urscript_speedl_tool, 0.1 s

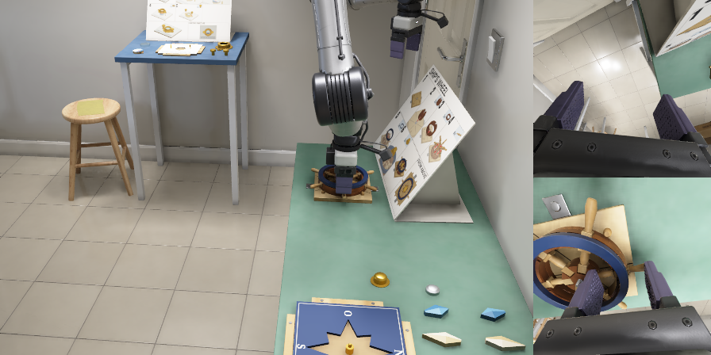R 195 720 1267, 0 100 0, -10 0 -99, 56. L 413 491 1669, 0 100 -1, -62 -1 -79, 94. Base. Camera 770, 0 49 87, 100 0 0

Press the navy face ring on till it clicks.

speedl(in_tool([0.003, -0.011, -0.086, 0.00, 0.00, 0.00]), a=5) # right
rq_move(6) # right
speedl(in_tool([0.000, 0.000, 0.000, 0.00, 0.00, 0.00]), a=5) # left
rq_move(0) # left
set_base([0.000, 0.000, 0.00])
